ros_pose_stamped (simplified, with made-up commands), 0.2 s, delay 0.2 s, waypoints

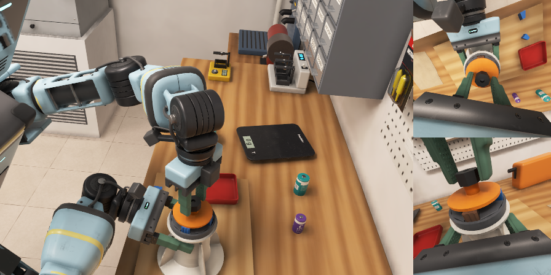R 596 75 101, 96 3 -26, 3 -100 -1, 79. L 596 75 191, 0 0 -100, 38 93 1, 40. Base. Camera 703 -403 729, -15 78 -61, 97 23 5
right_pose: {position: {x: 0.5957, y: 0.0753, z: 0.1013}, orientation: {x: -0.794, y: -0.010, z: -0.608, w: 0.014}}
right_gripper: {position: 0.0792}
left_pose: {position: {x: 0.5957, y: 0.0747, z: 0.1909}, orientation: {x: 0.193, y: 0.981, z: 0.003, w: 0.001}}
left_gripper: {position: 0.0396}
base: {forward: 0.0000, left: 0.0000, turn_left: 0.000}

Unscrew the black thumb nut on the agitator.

right_pose: {position: {x: 0.5959, y: 0.0750, z: 0.1011}, orientation: {x: -0.794, y: -0.012, z: -0.607, w: 0.010}}
right_gripper: {position: 0.0703}
left_pose: {position: {x: 0.5961, y: 0.0748, z: 0.1906}, orientation: {x: 0.194, y: 0.981, z: 0.003, w: 0.001}}
left_gripper: {position: 0.0000}
base: {forward: 0.0004, left: -0.0002, turn_left: 0.000}
